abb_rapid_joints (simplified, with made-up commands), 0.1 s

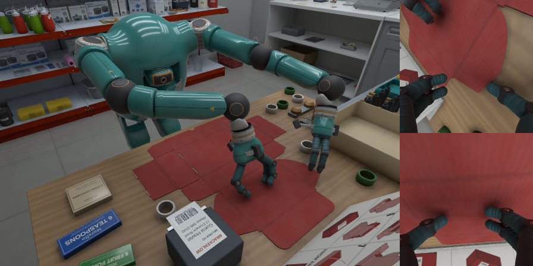R joints 109 31 -71 58 64 -71 -36, 726 -29 816, 44 3 -90, 0 100 3, 59, tips 0 -39 137, 12 36 138, -12 38 138. L joints 105 37 -55 28 97 -67 -50, 774 149 830, 31 -46 -83, -44 71 -55, 61, tips 0 41 137, 12 -38 138, -12 -38 138. Torso joints 366. Base. Camera 1023 -425 1335, -67 47 -58, 58 82 -2
T_ROB_R: MoveAbsJ [109.4,30.9,-70.7,58.3,64.1,-71.4,-35.6], v10, fine, tool0;
T_ROB_R: g_MoveTo 58.5;
T_ROB_R: Set_thumb [0.0,-38.5,137.1];
T_ROB_R: Set_index [11.5,36.4,138.0];
T_ROB_R: Set_middle [-11.5,37.8,138.4];
T_ROB_L: MoveAbsJ [105.1,37.5,-55.1,28.4,97.3,-67.5,-50.4], v10, fine, tool0;
T_ROB_L: g_MoveTo 61.4;
T_ROB_L: Set_thumb [0.0,40.6,137.0];
T_ROB_L: Set_index [11.5,-37.9,138.4];
T_ROB_L: Set_middle [-11.5,-37.9,138.4];
Set_torso [365.7];
Set_base [0.0,0.0,0.0];

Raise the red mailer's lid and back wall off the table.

T_ROB_R: MoveAbsJ [108.9,29.2,-72.0,56.2,63.2,-71.2,-35.8], v150, fine, tool0;
T_ROB_R: g_MoveTo 67.1;
T_ROB_R: Set_thumb [0.0,-38.7,137.4];
T_ROB_R: Set_index [11.5,54.0,143.0];
T_ROB_R: Set_middle [-11.5,37.7,138.9];
T_ROB_L: MoveAbsJ [105.7,36.0,-54.7,26.0,97.9,-67.5,-51.4], v100, fine, tool0;
T_ROB_L: g_MoveTo 59.0;
T_ROB_L: Set_thumb [0.0,37.5,137.1];
T_ROB_L: Set_index [11.5,-37.9,138.9];
T_ROB_L: Set_middle [-11.5,-37.9,138.9];
Set_torso [364.8];
Set_base [-0.1,-0.1,0.0];
